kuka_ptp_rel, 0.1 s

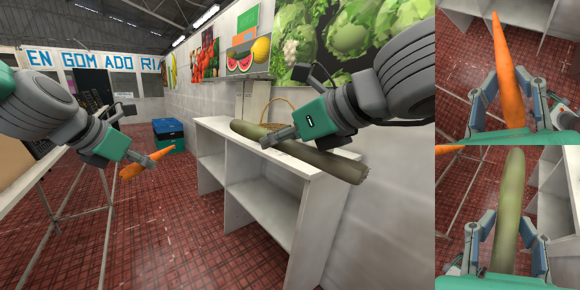R joints 154 51 62 134 85 53 68, 437 -180 1431, 76 32 -57, 39 -92 0, 36. L joints 166 7 19 117 33 -12 125, 516 111 1362, 56 -44 -70, -62 -79 0, 23. Torso joints 496. Base. Head -8 20. Camera 129 -16 1541, 93 -13 -34, -14 -99 0

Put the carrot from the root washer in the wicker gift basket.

R: PTP_REL {A1 0.10, A2 0.04, A3 0.05, A4 0.11, A5 0.04, A6 0.06, A7 0.07}
R: GRIP(26.2)
L: PTP_REL {A1 0.14, A2 0.04, A3 0.02, A4 0.15, A5 0.01, A6 0.05, A7 0.00}
L: GRIP(0.0)
SET_base({forward 17.2, left 1.2, turn_left -0.20})
